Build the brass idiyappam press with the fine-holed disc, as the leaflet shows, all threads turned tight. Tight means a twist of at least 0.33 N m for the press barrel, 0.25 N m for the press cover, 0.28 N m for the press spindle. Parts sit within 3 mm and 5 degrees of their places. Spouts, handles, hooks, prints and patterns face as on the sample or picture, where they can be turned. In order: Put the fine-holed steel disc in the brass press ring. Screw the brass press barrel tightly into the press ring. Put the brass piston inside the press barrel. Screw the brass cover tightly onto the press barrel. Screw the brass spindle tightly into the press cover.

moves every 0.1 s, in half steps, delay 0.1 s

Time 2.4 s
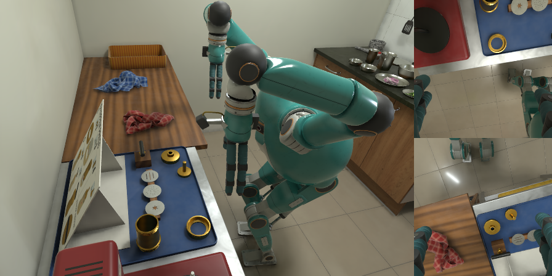C537 R515604465500600501506501400126t500425646i512574647m488574647e516565537 L522602358499600500494500600126t500575645i512426647m488426647e592568367

hold
R500494500e489510495 L502494501e500502494
R502480501e476520489 L502480499e499500483
R502464501499500502500e472514481 L502464499499500502500e497492476
R502450501e480502477 L502450501e494480479
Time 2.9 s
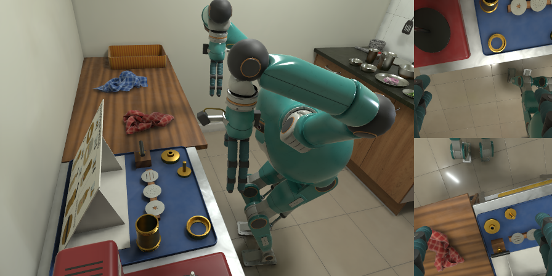C537 R515599465499600500506500400126t500425646i512574647m488574647e512568535 L522598357499600500495500600126t500575645i512426647m488426647e592568364

R502444501e488492478 L502444501e492472485
R502448501e496484480 L502448499500500500500e493468489
R500456500e502474488 L500456500e497468491
R500462500e506468495 L500462500e497466491
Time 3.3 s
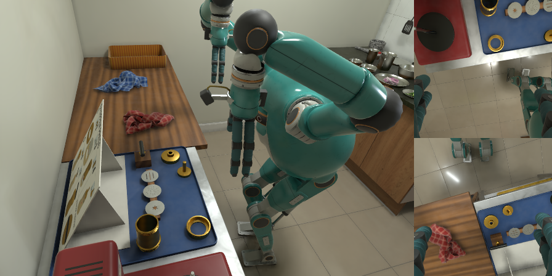C537 R515588465499600500506500400126t500425646i512574647m488574647e511564531 L523586357498600500494500600126t500575645i512426647m488426647e590561361

R498464499e509464499 L498464501e498464493
R496476499e507468504 L496476501501500498500e498464493
R494494500501500498500e503484505 L494494500e496478493
R496504501 L496504499501500498500e497496495
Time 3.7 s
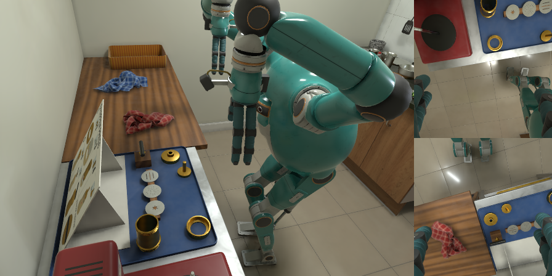C537 R515582465500600500507500400126t500425646i512574647m488574647e512558532 L522581358499600500494500600126t500575645i512426647m488426647e590554360

hold
L500498500
hold
hold
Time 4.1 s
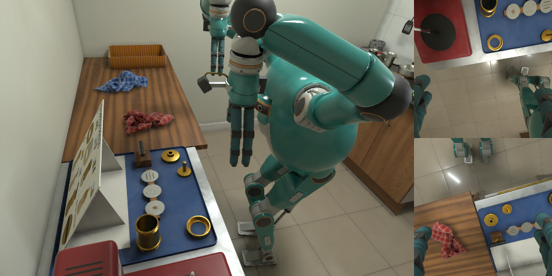C537 R515583465500600501507501400126t500425646i512574647m488574647e512559532 L522582358499600500494500600126t500575645i512426647m488426647e589555360

hold
L499502498502496501500
L500508494502488501500
L500514492504482501500
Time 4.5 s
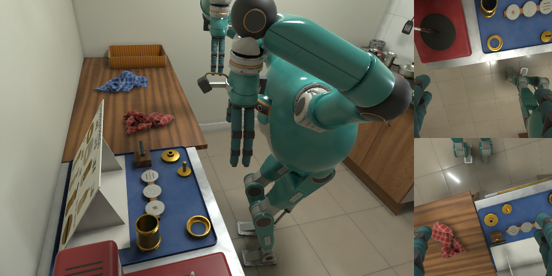C537 R514583465500600501507501400126t500425646i512574647m488574647e512558532 L522582357499600501490499600126t500575645i512426647m488426647e590555359

L499520491506476502500
L497526491508470502500
L495530490508466500500e500528481
L490534491511462499500e495532482
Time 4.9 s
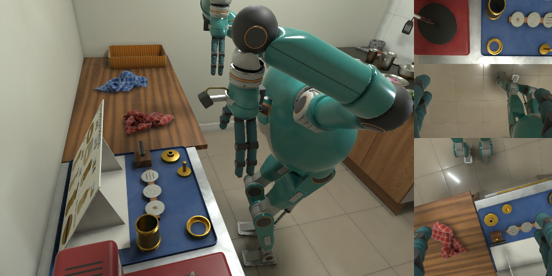C537 R515583465500600501507501400126t500425646i512574647m488574647e512558532 L521588355497600506470494595126t500575645i512426647m488426647e590560356

L487540496511458497500e491534481
L480546502511456497500e489536480
L476546511512456495500e482538482
L469550518511454493500e474540484
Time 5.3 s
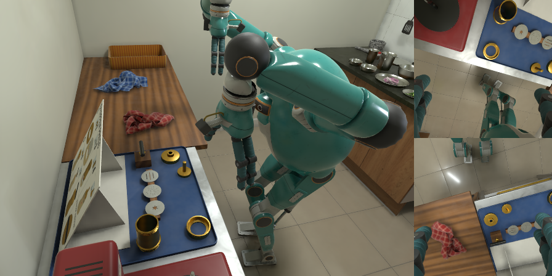C537 R515583465500600501507501400126t500425646i512574647m488574647e512558532 L516597357497599514442487580126t500575645i512426647m488426647e587568352

L463550524511454491500
L460544534509454490500
L457544543508454488500e458532494
L455538553506454487500e454522499
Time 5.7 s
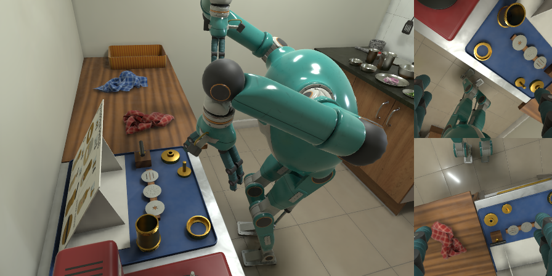C537 R515583465500600501507501400126t500425646i512574647m488574647e512558532 L508607364498598520417487555126t500575645i512426647m488426647e579576349

L452534561502456486500e446516505
L455530564500458485500e445512508
L457522566497460489500e446504513
L461516567495462490500e449496516
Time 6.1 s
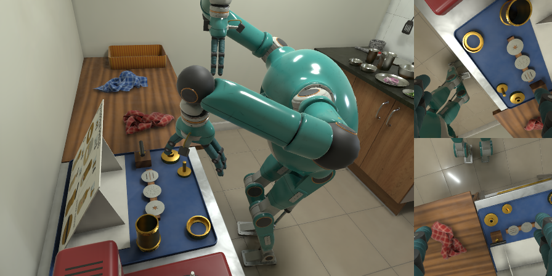C537 R514583465500600501507501400126t500425646i512574647m488574647e512558532 L498613378501598520404496527126t500575645i512426647m488426647e568579351

L464510569493462489500e448492520
L468506565490464491500e451484523
L473504561487468494500e455482524
L477498556489470497500e461480524
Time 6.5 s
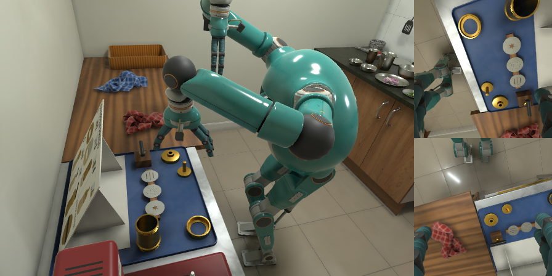C537 R514583465500600501507501400126t500425646i512574647m488574647e512558532 L491614392503599513400503501126t500575645i512426647m488426647e557576356

L483498549488472498500e468482522
L485496542488474498500e475478522
L488496534490476499500e479476521
L491494529491480501500e484478518
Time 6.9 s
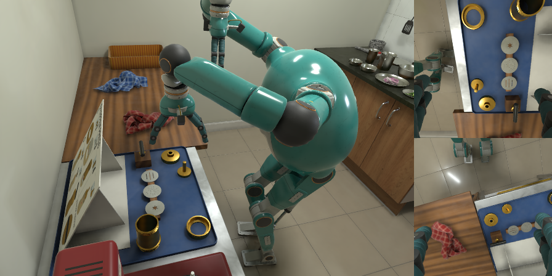C537 R514583465500600501507501400126t500425646i512574647m488574647e512558532 L488614401502600505402503481126t500575645i512426647m488426647e551571360

L493494523491486501500e487482515
L495496515494490500500
L497496510498492501500
hold
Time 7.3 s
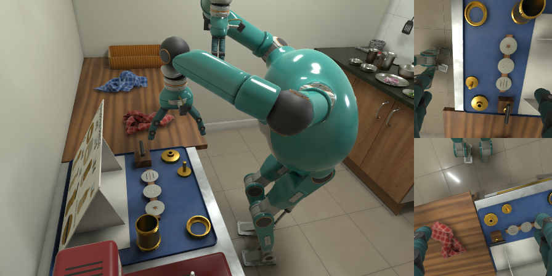C537 R515583465500600501507501400126t500425646i512574647m488574647e512558532 L487613405500600500404500472126t500575645i512426647m488426647e548569363

hold
hold
hold
R499508491497504497500t500508500i500492500m500492500 L498504501t500492500i500509500m500509500
R499520483494508494500t500512500i500488500m500488500e497506503 L496510501t500488500i500512500m500512500
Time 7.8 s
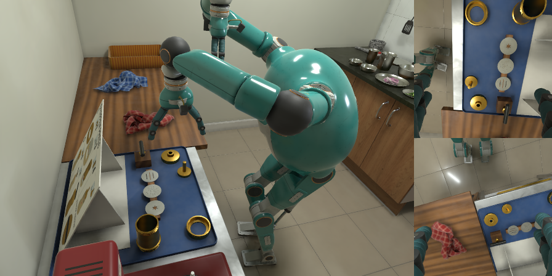C537 R515583465500600500506500400126t500425646i512573647m488573647e512559532 L487613405500600500404500472126t500575645i512426647m488426647e548569363

R497536470489516488500t500511500i500489500m500489500 L492520500t500489500i500511500m500511500
R496548459484522485500t500509499i500490499m500490499 L488530498t500491499i500511499m500511499
R494556452480524483500t500507500i500491500m500491500 L484540499t500493500i500511500m500511500
R494560450478524483500t500506500i500496500m500496500 L482548499t500494500i500511500m500511500e491506503
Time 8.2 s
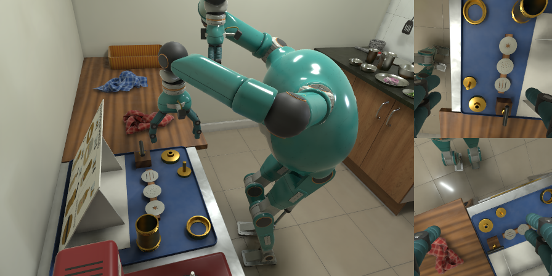C537 R514591457509599490493491401102t500439646i512559647m488559647e509565532 L485618405500600501404500472103t500561646i512442647m488442647e547571363

R496560451479524481500t500501500 L480552498t500494500i500512500m500512500e488508505
R496560451479526481500t500502501i500494500m500494500 L477552499t500493500i500511500m500511500
R494562452481526482500t500499500i500498500m500498500 L478558497t500492500i500505500m500505500
R494558450481526482500t500502500 L478554497t500492500i500505500m500505500
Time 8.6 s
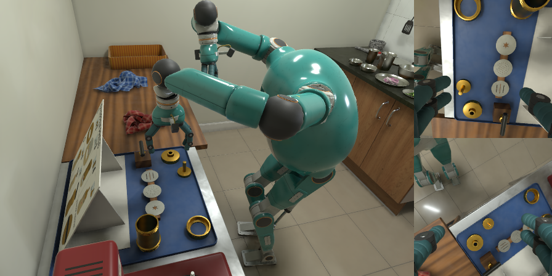C537 R514604446519594473472478406094t500442646i512554647m488554647e505577532 L480629405500600501404501472082t500554646i512455647m488455647e544574364

R496560451479526481500t500513500i500492500m500492500 L480554498t500491500
R496560451478524483500t500502500i500501500m500501500e490556512 L480554498t500501500
R496560451478524483500t500504500i500497500m500497500 L479554500498500501500t500492500i500510499m500510499
R494560450479526481500t500495499i500504500m500504500 L479554500t500497500i500501500m500501500
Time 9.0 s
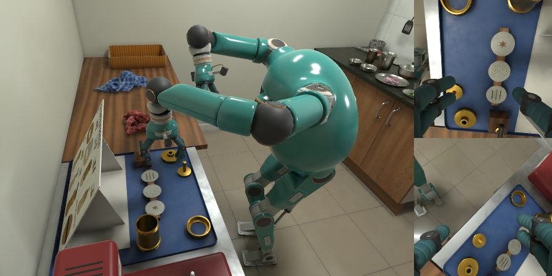C537 R513617435524586455452470417085t500449646i512551647m488551647e503590533 L475641404500600500404500472072t500547646i512458647m488458647e540578365

R496562451481526482500 L478556497t500500499
R496560451480526483500 L478554497t500500499i500496500m500496500
R496560451478526483500 L480554498i500497500m500497500
R496562451479526481500 L480550498t500498500
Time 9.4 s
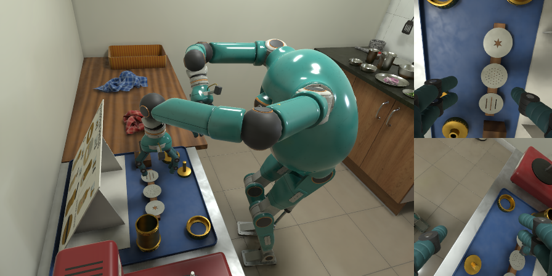C537 R512630423525575438433467433091t500445645i512553647m488553647e503604533 L471653404500600500404500472068t500545645i512459646m488459646e535584368

R498562451481524482500 L484542499
R496560451480524483500 L488534498
R498560451478526483500e515562492 L490524499
R498562451479526481500 L494514498
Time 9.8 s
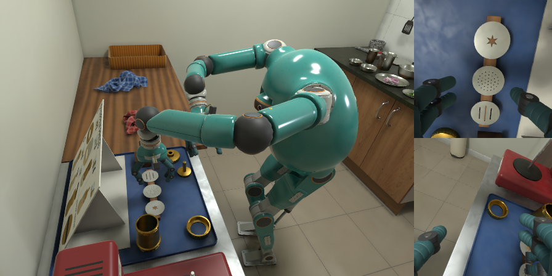C537 R511643412521561424418468452091t500445645i512553647m488553647e505619531 L467661404500600500404500473068t500543645i512458646m488458646e533588369

R496562451481526482500 L498506499
R499564449480526483500
R499562449478526483500
R498562451479526481500
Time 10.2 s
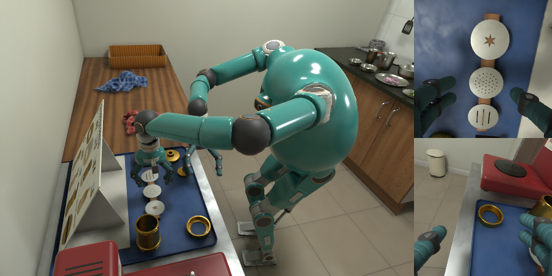C537 R511656401513546412407475473091t500445645i512553647m488553647e512634527 L467663404500600500404500473068t500543645i512458646m488458646e533588370

R498560451480526483500
R498556453482524484500
R498544464487518488500
R498528479492512493500
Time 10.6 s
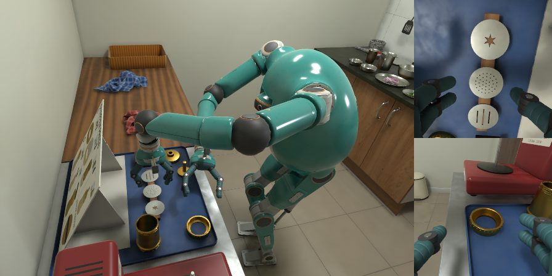C537 R510667391502532405401485493091t500445645i512553647m488553647e522646520 L467663404500600500404500473068t500543645i512458646m488458646e533588370

R499514491
R499506498498502499500
hold
hold
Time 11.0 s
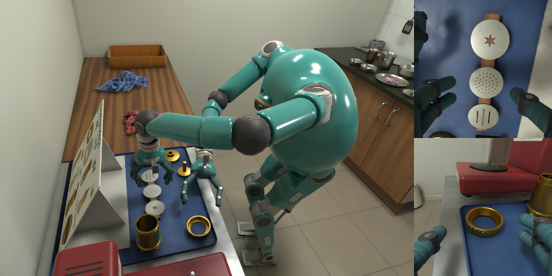C537 R510670389499529404401487497091t500445645i512553647m488553647e524648519 L467662404500600500404500473068t500543645i512458646m488458646e533588370

L497512503
L492528506
L489546509501498498500
L489556509
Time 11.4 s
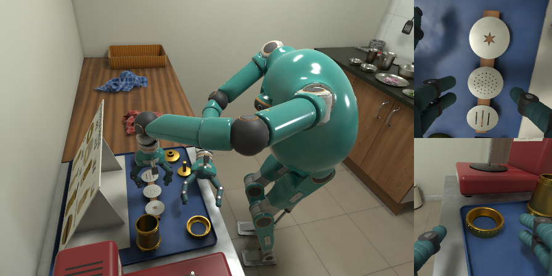C537 R510670389499529404401487497091t500445645i512553647m488553647e524648519 L466665405500600500404500473068t500543645i512458646m488458646e531590370

L492552506
L498538501
R500498500 L500518500
hold
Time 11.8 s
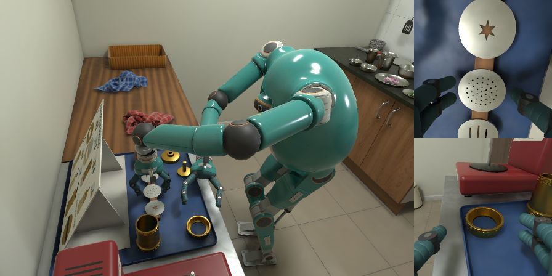C537 R510670389499529404401487497091t500445645i512553647m488553647e524648519 L464676406501600500404501472068t500543645i512458646m488458646e529596373

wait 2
Lt500495500i500505500m500505500
hold
Lt500495500i500505500m500505500
Lt500495500i500505500m500505500
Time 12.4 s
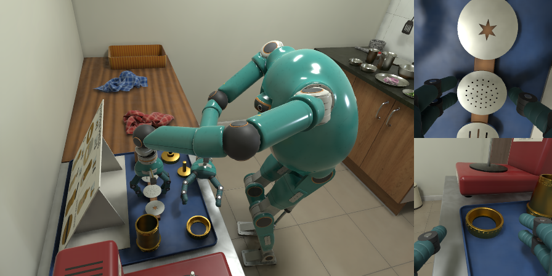C537 R510670389499529404401487497091t500445645i512553647m488553647e524648519 L464676406501600500404501472060t500539645i512462647m488462647e529595373

Lt500495500i500505500m500505500
Lt500501500i500505500m500499500
Lt500498500i500501500m500502500
Lt500494499i500503499m500504499
L500492500
L500474500
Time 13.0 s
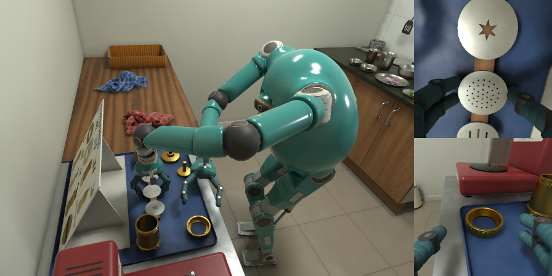C537 R510670389499529404401487497091t500445645i512553647m488553647e524648519 L464676406501600500404501472057t500538645i512465646m488463646e529595373

L500446500i500503500m500504500
L502418499501498498500e510454495
Re496496501 L513400491501492498500
L529398480500480500500
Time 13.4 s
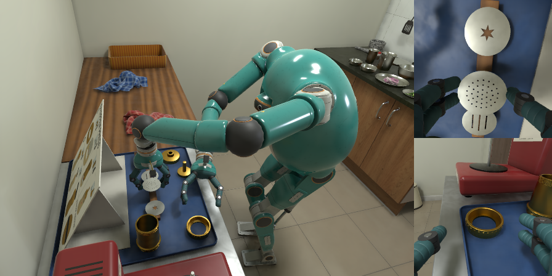C537 R510670389499529404401487497091t500445645i512553647m488553647e523648519 L465663406501600500404501470056t500537645i512464646m488463647e531587371

L549416463500466500500
L569448446499452498500
L582474435499444498500
L587496433499440498500
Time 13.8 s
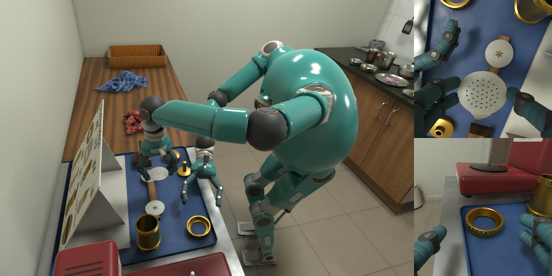C537 R510670389499529404401487497091t500445645i512553647m488553647e523648519 L474648398501600500414501449056t500537645i512464647m488463647e541580364

L587512433499440498500
L585526434498442499500
L579538438498448499500
L574550443499454498500
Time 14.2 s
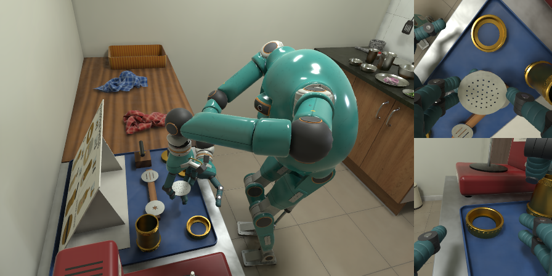C537 R510670389499529404401487497091t500445645i512553647m488553647e523648519 L493650383500600500444500417056t500537645i512464647m488463647e561578353

L558552455499464498500
L538540470498476499500
L522524484500488500500
L509510492
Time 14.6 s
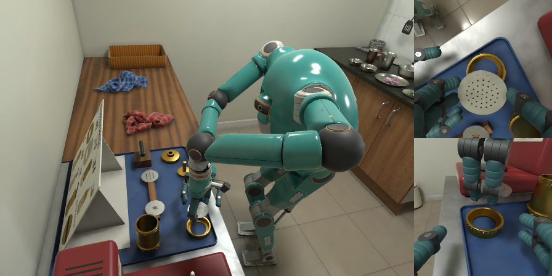C537 R510670389499529404401487497091t500445645i512553647m488553647e523648519 L506661373501600500469500405056t500537645i512464647m488463647e574579349

L501502498500500500500
hold
hold
hold
L498510499
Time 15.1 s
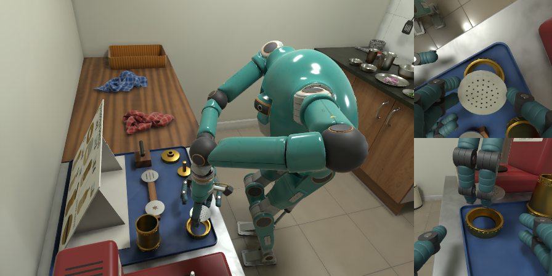C537 R510670389499529404401487497091t500445645i512553647m488553647e523648519 L507662373501600500470500405056t500537645i512464647m488463647e574579349

L498524499
L499538498
L499546496
L499542498
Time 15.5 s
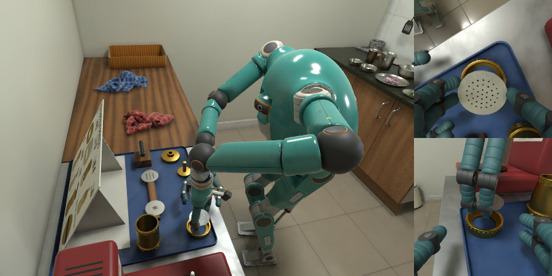C537 R510670389499529404401487497091t500445645i512553647m488553647e523648519 L506669372501600500470501405056t500537645i512464647m488463647e572581349

L500530500
L500514500
hold
hold
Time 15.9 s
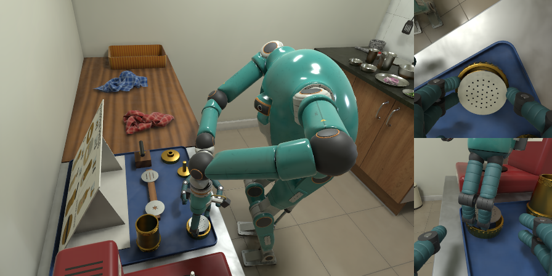C537 R510670389499529404401487497091t500445645i512553647m488553647e523648519 L506673372501600500470501405056t500537645i512464647m488463647e570582349

L500500500500498500500t500496500m500503500
L500500500500496500500t500499500i500501500m500501500
Lt500501500i500499500m500499500
L500496500t500502500i500498500m500498500
L500484500t500503500i500496500m500496500
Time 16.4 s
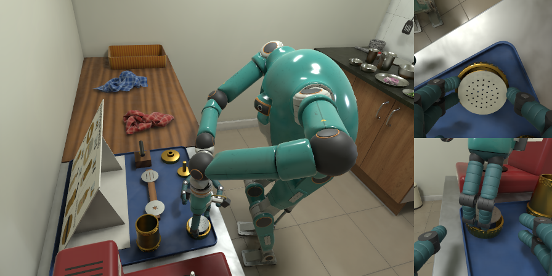C537 R510670389499529404401487497091t500445645i512553647m488553647e523648519 L506673372501600500472501404058t500538645i512464647m488462647e570582349

L496466499t500504500i500495500m500495500
L479446494t500505500i500494500
L460430486i500496500
L439428479e472490510
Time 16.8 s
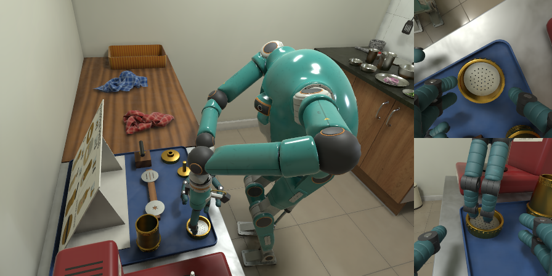C537 R510670389499529404401487497091t500445645i512553647m488553647e523648519 L503664371500600500472500404067t500543645i512459647m488458647e571580350

L427436473e455490516
L418444469500500500500
L416452468499500502500
L414472467
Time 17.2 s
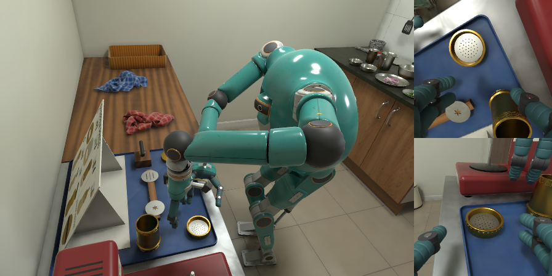C537 R510670389499529404401487497091t500445645i512553647m488553647e523648519 L487650365501600500472500404069t500544645i512457647m488457647e559579354

L416492468
L433506473
L457508483
L481506492
